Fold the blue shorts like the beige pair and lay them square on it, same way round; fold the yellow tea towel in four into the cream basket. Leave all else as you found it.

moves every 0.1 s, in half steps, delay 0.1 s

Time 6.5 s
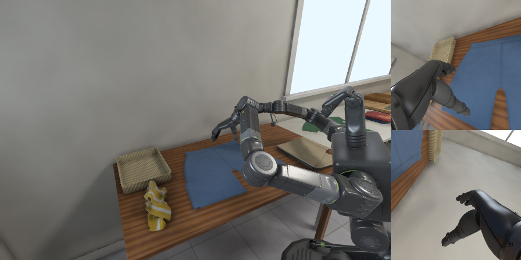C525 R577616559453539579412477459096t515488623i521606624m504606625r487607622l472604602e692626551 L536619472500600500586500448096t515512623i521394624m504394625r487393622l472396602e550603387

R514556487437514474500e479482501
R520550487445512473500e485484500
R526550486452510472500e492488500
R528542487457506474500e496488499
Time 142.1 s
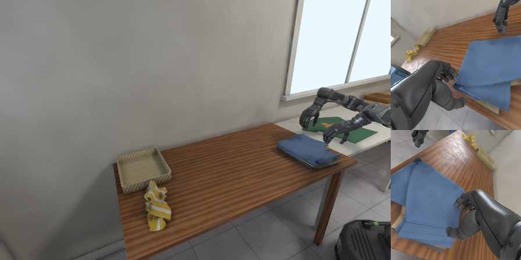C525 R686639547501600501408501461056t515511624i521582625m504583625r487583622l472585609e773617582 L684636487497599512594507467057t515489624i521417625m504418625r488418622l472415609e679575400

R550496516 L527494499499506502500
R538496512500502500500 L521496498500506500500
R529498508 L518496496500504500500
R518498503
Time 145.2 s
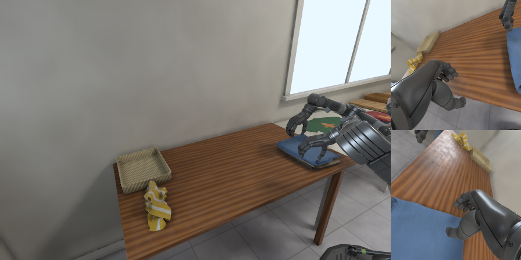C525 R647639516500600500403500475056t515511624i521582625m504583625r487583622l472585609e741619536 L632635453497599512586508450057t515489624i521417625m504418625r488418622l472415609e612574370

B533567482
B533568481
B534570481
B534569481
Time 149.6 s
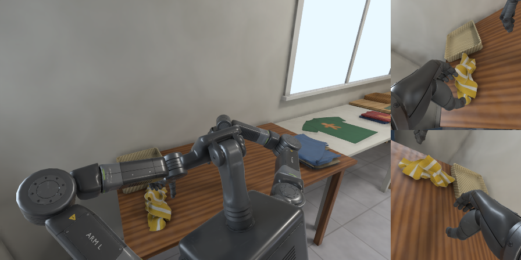C525 R502639455498600501401498513056t515511624i521582625m504583625r487583622l472585609e600619446 L467635404502599511565508424057t515489624i521417625m504418625r488418622l472415609e421574331

R440498438504528516500 L434488484496496501500
R435496433505530518500 L428486484496494501500
R434496430505532518500e446484516 L424486483496494501500e469516446
R434496430505532518500e431480516 L424486483496496501500
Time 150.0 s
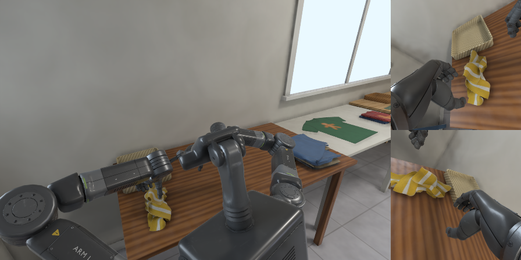C525 R490639444488599505406487531056t515511624i521582625m504583625r487583622l472585609e594618448 L454633401501600508567505426057t515489624i521417625m504418625r488418622l472415609e415578323

R435498433505532518500e419476515 L426484482496496501500
R435500433507530519500e403484515 L426484484496494501500
R435508435510530517500e387484511 L426486484496494501500
R437514435514528518500 L426486484496494501500
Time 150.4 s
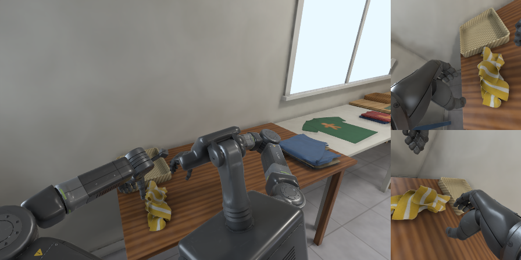C525 R477639432479597513417475549056t515511624i521582625m504583625r487583622l472585609e579613451 L439630398501600505570503428057t515489624i521417625m504418625r488418622l472415609e411581313

R439524434515526521500 L426486482496496501500
R441536434515526521500 L428486482496496501500
R444542441514524518500 L431486485496496501500
R450542449512522516500e376518468 L439488488496496501500
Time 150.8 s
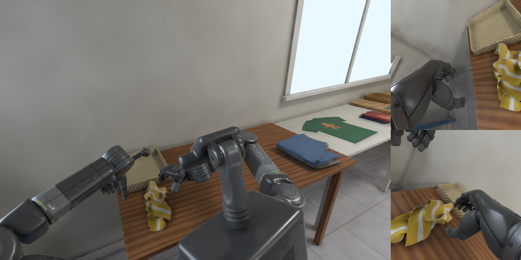C525 R465645420470591527431460560056t515511624i521582625m504583625r487583622l472585609e554613451 L425628395500600502572501430057t515489624i521417625m504418625r488418622l472415609e407586306

R463534461511518513500e403514467 L453490491498496501500
R477524471508512510500 L469492494
R490510485505508505500 L486492496
hold
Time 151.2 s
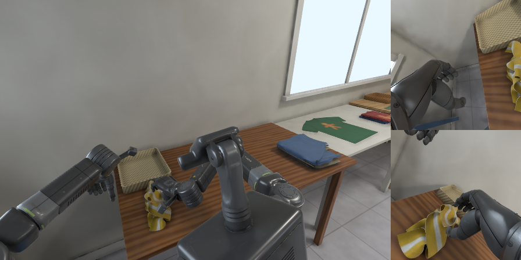C525 R457651413466587537441450564056t515511624i521582625m504583625r487583622l472585609e534616445 L415627393500600500573500432057t515489624i521417625m504418625r488418622l472415609e406588302

R502498501
hold
L502498499
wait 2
R504498501 L504498501
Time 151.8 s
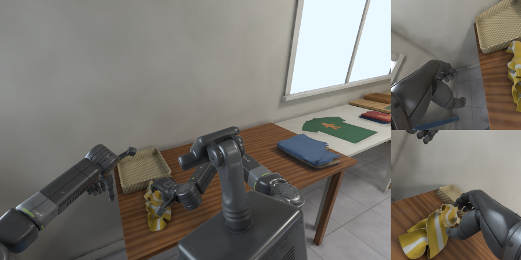C525 R457651413467587537442450564056t515511624i521582625m504583625r487583622l472585609e532617444 L415627393500600500573500432057t515489624i521417625m504418625r488418622l472415609e406588302

R505500504
hold
hold
hold
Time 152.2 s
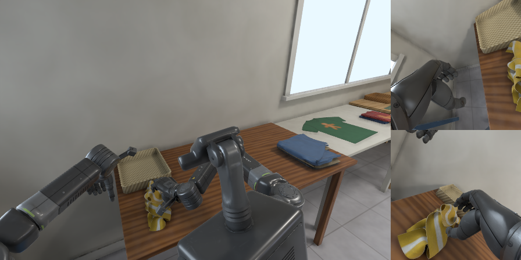C525 R457651413467587537442450564056t515511624i521582625m504583625r487583622l472585609e532617444 L415627393500600500573500432057t515489624i521417625m504418625r488418622l472415609e406588302

R499506502
R497516503499502502500
R496526507501506502500
R494528509501506502500
R494528507502506501500
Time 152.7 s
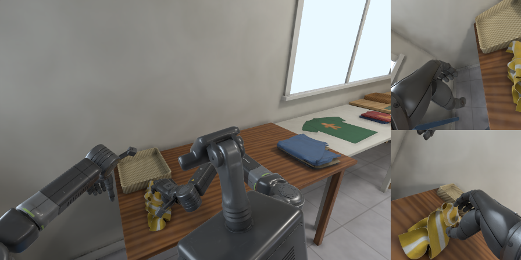C525 R456654414467586538443449565056t515511624i521582625m504583625r487583622l472585609e532619444 L415627393500600500573500432057t515489624i521417625m504418625r488418622l472415609e406588302

R496522505502504501500
R499512502
R501504502
hold
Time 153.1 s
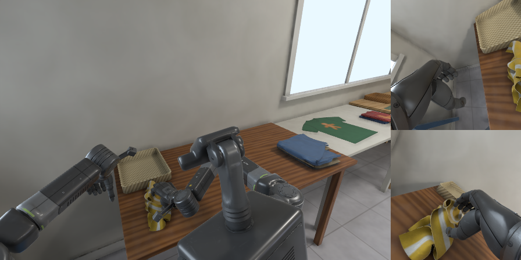C525 R455659415468586540445448566056t515511624i521582625m504583625r487583622l472585609e530622444 L415627393500600500573500432057t515489624i521417625m504418625r488418622l472415609e406588302

hold
hold
R501498502t500505500i500495500m500495500r500495500l500495500e502494501
R498498506e502494501
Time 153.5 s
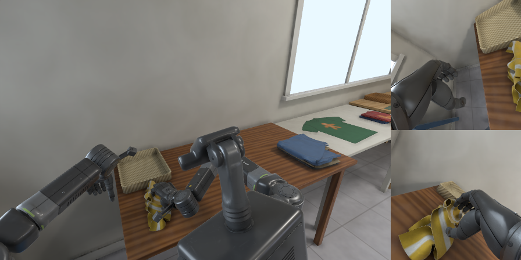C525 R455659415468586540445448566055t515512624i521582626m504582625r487583622l472585609e530622444 L415627393500600500573500432057t515489624i521417625m504418625r488418622l472415609e406588302

R498498508t500505500i500495500m500495500r500495500l500495500e504496501
R498498506t500504500i500495500m500495500r500495500l500495500
R500498506t500504500i500495500m500495500r500495500l500495500
R500500506t500503500i500495500m500495500r500495500l500495500
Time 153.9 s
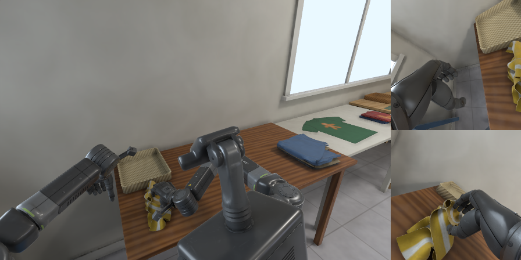C525 R454659417468586540445448566042t515518624i521575626m504575625r487576622l472577609e531621444 L415627393500600501573500432057t515489624i521417625m504418625r488418622l472415609e406588302

R500500506t500504500i500494500m500495500r500494500l500495500
R499500504i500494500m500495500r500494500l500495500
R499502504t500504500i500494500m500495500r500494500l500495500
R499502504t500504500i500494500m500495500r500494500l500495500
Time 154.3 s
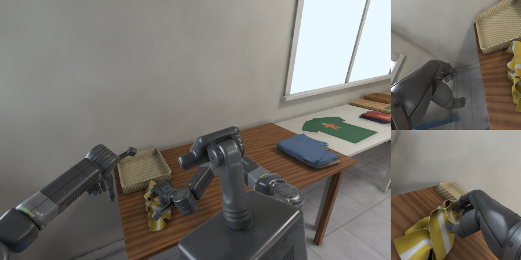C525 R454660418468586540445448566031t515522624i521568626m504569625r487568622l472571609e531622444 L415627393500600500573500432057t515489624i521417625m504418625r488418622l472415609e406588302

R501502504t500504500i500494500m500495500r500494500l500495500
R501502502t500504500i500494500m500495500r500494500l501495500
R501502502t500504500i500494500m500495500r500494500l501495500
Rt500504500i500494500m500495500r500494500l500495500
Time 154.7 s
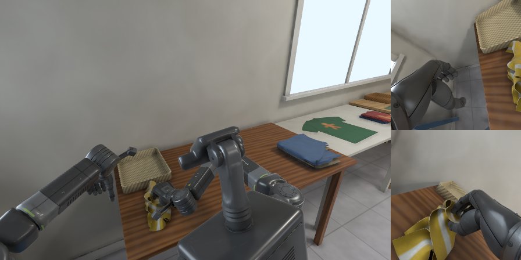C525 R453661419468586540445448566020t515526624i521560626m504562625r487561622l472564609e532622444 L415627393500600500573500432057t515489624i521417625m504418625r488418622l472415609e406588302

R501500502t500505500i500494500m500495500r500494500l500495500
Rt500505500i500494500m500495500r500494500l500495500
R502500501t500505500i500493499m500495500r500494500l500495500
R502500501t500505500i500493498m500495500r500494499l500495500
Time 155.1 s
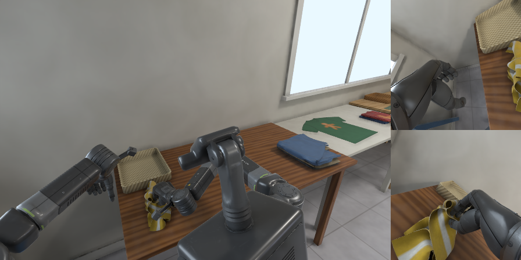C525 R453661419468586540445448566007t515532624i521553626m504556625r487553622l472558609e532623444 L415627393500600500573500432057t515489624i521417625m504418625r488418622l472415609e406588302

Rt500505500m500495500r500495499l500495500
Rt500505500m500495500l500495500
Rt500506500m500494500l500495500
Rt500508499
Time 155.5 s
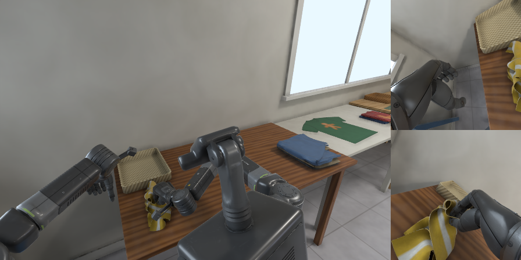C525 R453662419468586540445448566000t515535625i521549625m504551626r487547621l472551609e532623444 L415627393500600500573500432057t515489624i521417625m504418625r488418622l472415609e406588302

Rt500512496i499495498m500496497
Rt503529488i498485494m500491494
Rt505543477i497477489m501486492
Rt507546473i498474486m502485492
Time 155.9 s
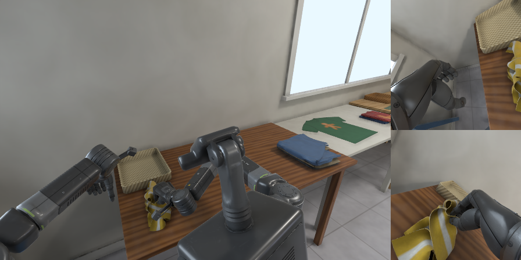C525 R453662419468586540445448566000t514536625i519550626m503550626r487547621l472549609e532623444 L415627393500600500573500432057t515489624i521417625m504418625r488418622l472415609e406588302

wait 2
Rt506546473i497474486m502484491
hold
R504490501
R507482504499498502500
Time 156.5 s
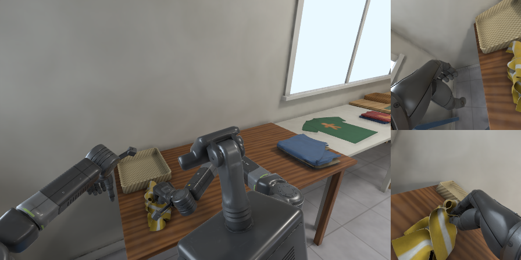C525 R453662419468586540445448566000t516537625i521550626m504550627r487547621l472549609e532623444 L415627393500600500573500432057t515489624i521417625m504418625r488418622l472415609e406588302

R511470507499496502500
R514464510500494500500e528474512
R517454513502492501500e534468511
R519446514502492501500e542466514
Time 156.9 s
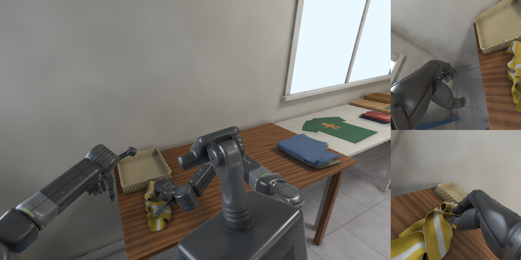C525 R454657420466586539444448565000t516537625i521550626m504550627r487547621l472549609e535620446 L415627393500600500573500432057t515489624i521417625m504418625r488418622l472415609e406588302

R522436516501490502500e552466514
R524430519499488502500e560464514
R527426524501488502500e571466515 Le503496503
R529422524502486501500e570468509 L504496501
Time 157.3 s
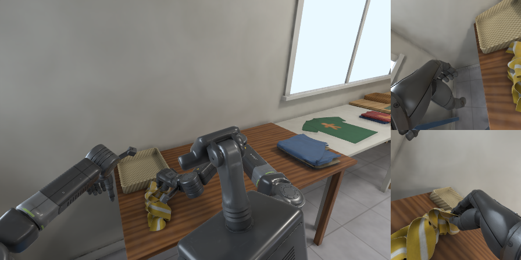C525 R458646424463585538440447561000t516537625i521550626m504550627r487547621l472549609e545613449 L415627393500600500573500432057t515489624i521417625m504418625r488418622l472415609e406588302

R529420522501486502500e575470508
R531422523501486502500e577476506
R529424524503486505500e576482504
R529424524503484505500e575480498
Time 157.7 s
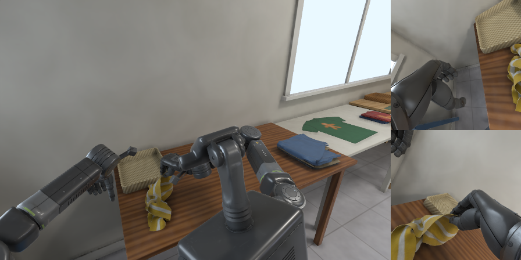C525 R463631428459584535436446554000t516537625i521550626m504550627r487547621l472549609e559607450 L416627393500600500573500432057t515489624i521417625m504418625r488418622l472415609e406587302

R529424524503484505500
R529424524503486505500
R530426527503486505500
R530426527503486505500
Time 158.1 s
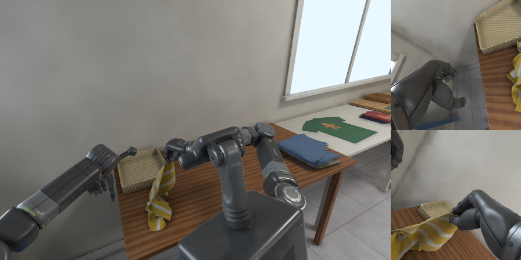C525 R468616433453582532432443546000t516537625i521551626m504550627r487547621l472549609e573604450 L416627393500600500573500432057t515489624i521417625m504418625r488418622l472415609e406588302

R532426527503486505500
R532428525503486505500
R532428527503486505500e549494486
R534428528503484505500
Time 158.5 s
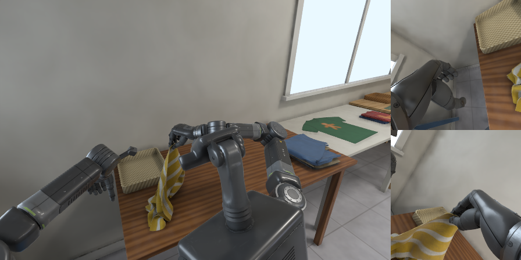C525 R474602438447580529430440539000t516537625i521551626m504550627r487547621l472549609e584603448 L416627393500600500573500432057t515489624i521417625m504418625r488418622l472415609e406588302

R536428528503486505500
R540430529501488504500
R542432530501488502500 L501498498
R544432531501488502500
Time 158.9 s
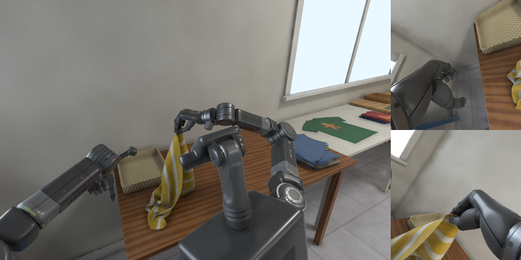C525 R480588444443578525428438531000t516537625i521551626m504550627r487547621l472549609e593603446 L416627393500600500573500432057t515489624i521417625m504418625r488418622l472415609e406587302

R546430529503490505500
R548430530501490504500
R550434530501490504500
R548438528501490502500
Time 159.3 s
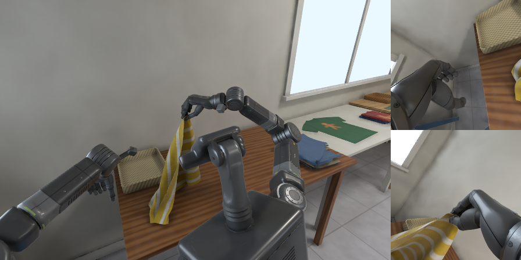C525 R489575450439577521428436525000t516537625i521551626m504550627r487547621l472549609e597603444 L416627393500600500573500432057t515489624i521417625m504418625r488418622l472415609e406587302

R545442525501490502500e508492494
R542448522501490502500e504488495
R536456520501492502500
R531464517501494502500
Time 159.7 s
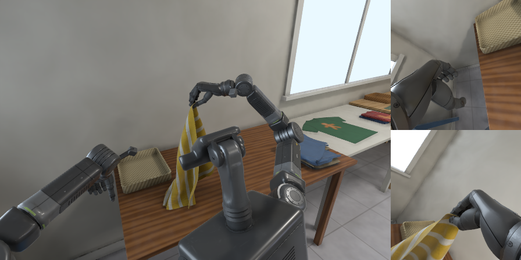C525 R498564456436575517427434520000t516537625i521551626m504550626r487547621l472549609e599602443 L416627393500600500573500432057t515489624i521417625m504418625r488418622l472415609e406588302

R524474513
R518480509502498501500
R510486503
R504492499500498500500
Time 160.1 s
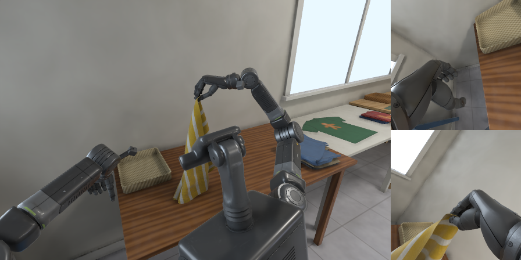C525 R503559459435574515428433517000t516537625i521551626m504550626r487547621l472549609e599601443 L416627393500600500573500432057t515489624i521417625m504418625r488418622l472415609e406587302

hold
hold
hold
hold
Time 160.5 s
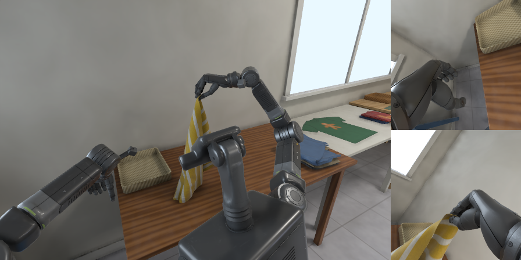C525 R503558459435574515427433516000t516537625i521551626m504550626r487547621l472549609e598601443 L416627393500600500573500432057t515489624i521417625m504418625r488418622l472415609e406587302

hold
R499498496
hold
R499498496
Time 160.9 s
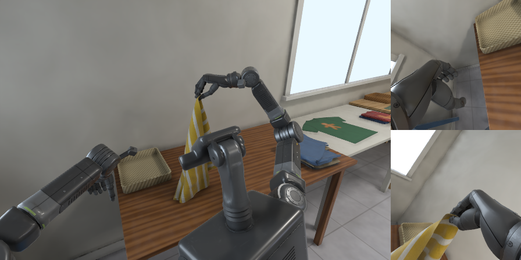C525 R503558459435574515427433516000t516537625i521551626m504550626r487547621l472549609e598601443 L416626393500600500573500432057t515489624i521417625m504418625r488418622l472415609e406587302

hold
hold
hold
hold
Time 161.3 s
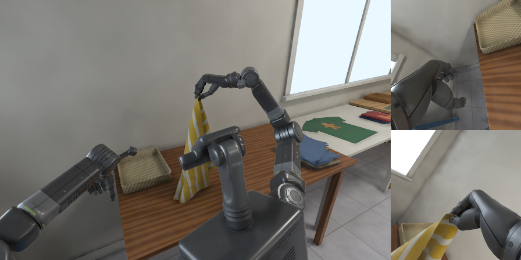C525 R503558459435574515427433516000t516537625i521551626m504550626r487547621l472549609e598601443 L416626393500600500573500432057t515489624i521417625m504418625r488418622l472415609e406587302

hold
hold
hold
hold
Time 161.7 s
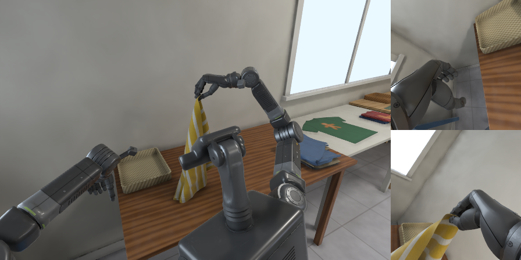C525 R503558459435574515427433516000t516537625i521551626m504550626r487547621l472549609e598601443 L416627393500600500573500432057t515489624i521417625m504418625r488418622l472415609e406587302

hold
hold
hold
hold
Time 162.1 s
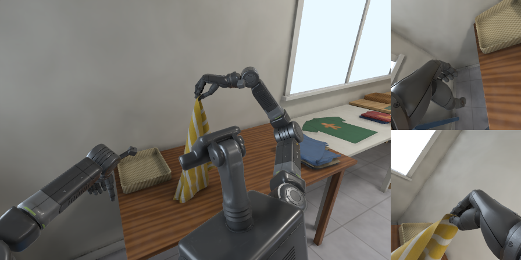C525 R503558459435574515427433516000t516537625i521551626m504550626r487547621l472549609e598601443 L416627393500600500573500432057t515489624i521417625m504418625r488418622l472415609e406587302

hold
hold
hold
hold
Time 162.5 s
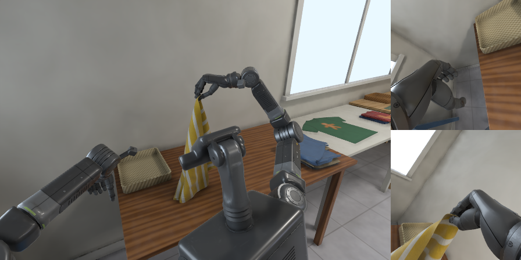C525 R503558459435574515427433516000t516537625i521551626m504550626r487547621l472549609e598601443 L416627393500600500573500432057t515489624i521417625m504418625r488418622l472415609e406587302

hold
hold
hold
hold
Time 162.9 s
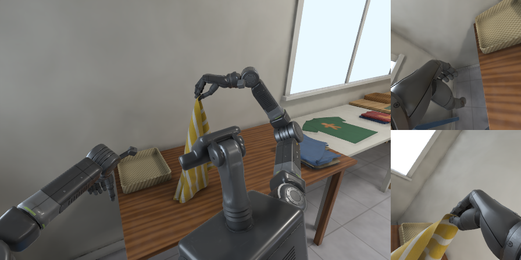C525 R503558459435574515427433516000t516537625i521551626m504550626r487547621l472549609e598601443 L416627393500600500573500432057t515489624i521417625m504418625r488418622l472415609e406587302

hold
hold
hold
hold
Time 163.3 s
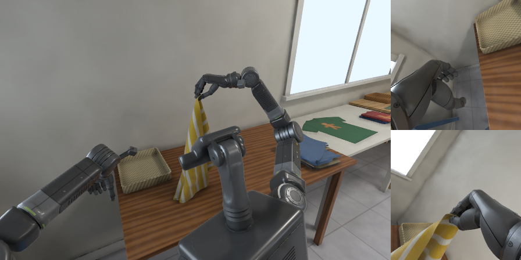C525 R503558459435574515427433516000t516537625i521551626m504550626r487547621l472549609e598601443 L416627393500600500573500432057t515489624i521417625m504418625r488418622l472415609e406587302

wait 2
R497496495
R493496494 B500498499
R489498493 B499497498
R487498494 B499496497
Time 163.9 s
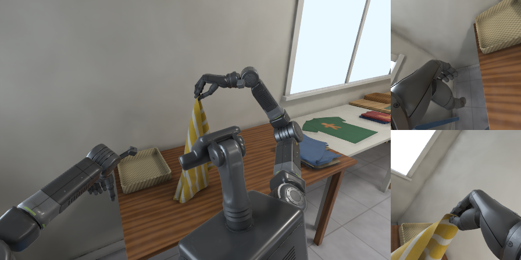C525 R503558459435574515427433516000t516537625i521551626m504550626r487547621l472549609e598600443 L416627393500600500573500432057t515489624i521417625m504418625r488418622l472415609e406587302

R486498492500498500500 B498495496
R478496490 B498493495
R474498489 B497491495
R470498488500498500500 B498490494
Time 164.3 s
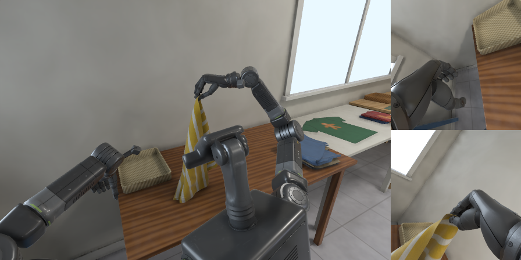C525 R503558459435575515427433516000t516537625i521551626m504550626r487547621l472549609e599600444 L419627395500600500572500431057t515489624i521417625m504418625r488418622l472415609e408587304

R466498487500496500500 B497490493
R462498486 B497489492
R459498483499496502500e476488504 B496488492
R458496478501496502500e477484502 B496487491
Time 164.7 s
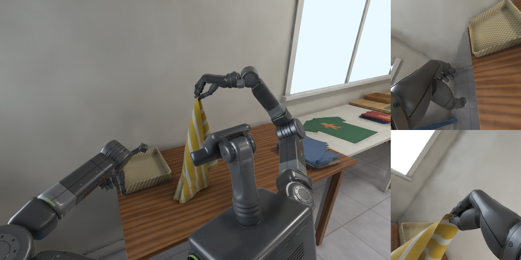C525 R503558459435575515427434517000t516537625i521551626m504550626r487547621l472549609e601598445 L424627399500600500571500430057t515489624i521417625m504418625r488418622l472415609e412587308

R455496482502496501500 B496486490
R451496481502496501500 B496485490
R447498481500496500500 B496484490
R446500479500496500500 B496484489
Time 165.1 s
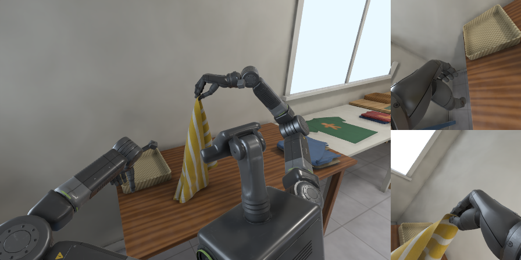C525 R503558459435574515427433516000t516537625i521551626m504550626r487547621l472549609e605595446 L432626404500600500569500428057t515489624i521417625m504418625r488418622l472415609e417588314

R448498478499494502500 B496484489
R446498479499494502500 B495484488
R444498478 B495483488
R444496476500496500500 B495483488
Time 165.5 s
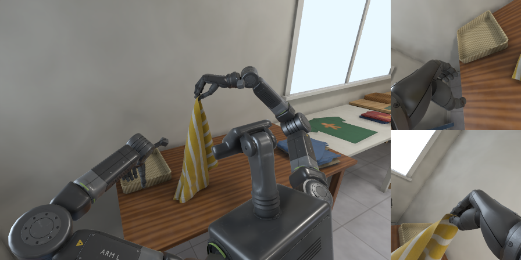C525 R503558459435574515428433516000t516537625i521551626m504550626r487547621l472549609e608593448 L441627411500600500567500426057t515489624i521417625m504418625r488418622l472415609e424588320

R446496477500494500500e459482499 B495483489
R444498478500494500500 B495483489
R444498478502496501500 B495483489
R446498479502496501500 B495484489
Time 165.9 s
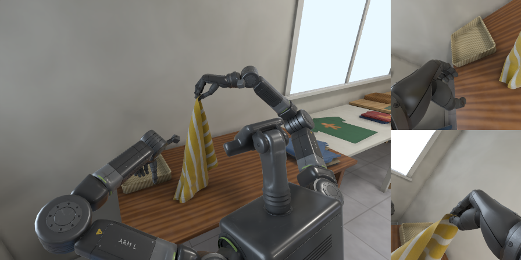C525 R503558459435575514427433517000t516537625i521551626m504550626r487547621l472549609e611590448 L451627416500600500564500423057t515489624i521417625m504418625r488418622l472415609e431588327

R448498479500496500500 B496485489
R449498480500496500500 B496485489
R451498481499496502500 B496485490
R453498483499496502500 B496486491
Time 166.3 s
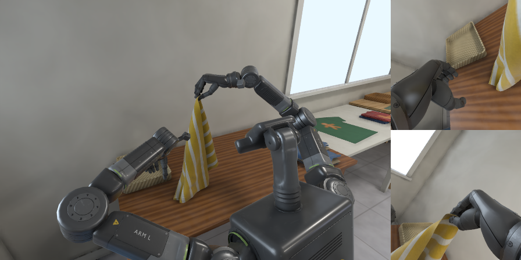C525 R503558459435575515427433517000t516537625i521551626m504550626r487547621l472549609e612588448 L461626421500600500562500421057t515489624i521417625m504418625r488418622l472415609e437588332

R459496483500496500500 B496487491
R461498483500496500500 B496488491
R463498484e471490494 B497488492
R467498485502498501500 B497489493
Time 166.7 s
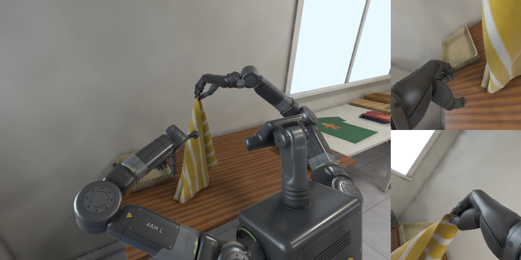C525 R503558459435575515427433517000t516537625i521551626m504550626r487547621l472549609e613587448 L469627425500600500560500420057t515489624i521417625m504418625r488418622l472415609e443588337

R470496488502498501500 B498491494
R476498489 B498492495
R478496490500498500500 B498493496
R482498491500498500500 B498495496
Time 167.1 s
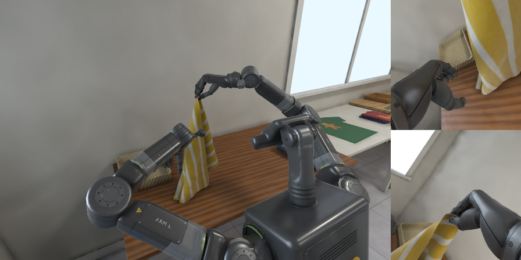C525 R503558459435574516428433517000t516537625i521551626m504550626r487547621l472549609e615585447 L475626428500600500558500419057t515489624i521417625m504418625r488418622l472415609e447588341

R489496493 B499496497
R491498494 B499497498
hold
hold
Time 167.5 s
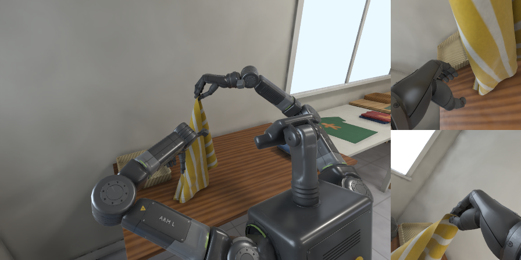C525 R503558459435574515427433517000t516537625i521551626m504550626r487547621l472549609e615585447 L478627429500600500557500418057t515489624i521417625m504418625r488418622l472415609e449588342

R501496496500498500500
hold
R502498499
hold
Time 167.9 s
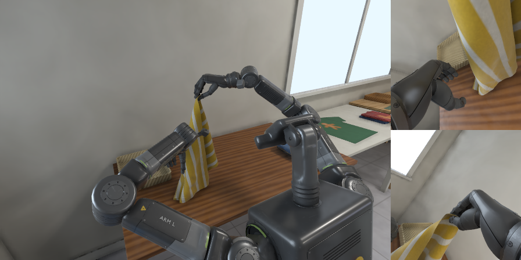C525 R503558458435575515427433516000t516537625i521551626m504550626r487547621l472549609e614585447 L478627429500600500557500418057t515489624i521417625m504418625r488418622l472415609e449588342

hold
hold
hold
hold
